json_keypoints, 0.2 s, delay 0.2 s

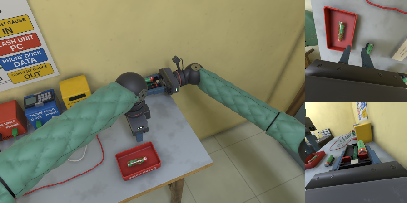R 832 487 66, -35 94 0, 94 35 -1, 58. L 604 502 78, 0 0 -100, 92 39 0, 32. Camera 173 411 728, 66 5 -75, 4 -100 -4
{"right": {"points": [873.6, 374.4, 65.9, 795.5, 473.5, 66.3, 868.3, 500.4, 65.9]}, "left": {"points": [604.7, 501.3, 198.1, 628.1, 511.8, 78.0, 580.1, 491.3, 78.2]}}

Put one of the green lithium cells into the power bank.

{"right": {"points": [873.4, 375.4, 65.8, 800.0, 476.2, 66.2, 863.5, 499.7, 65.8]}, "left": {"points": [666.2, 504.6, 176.0, 691.7, 515.8, 56.0, 640.7, 492.4, 56.1]}}
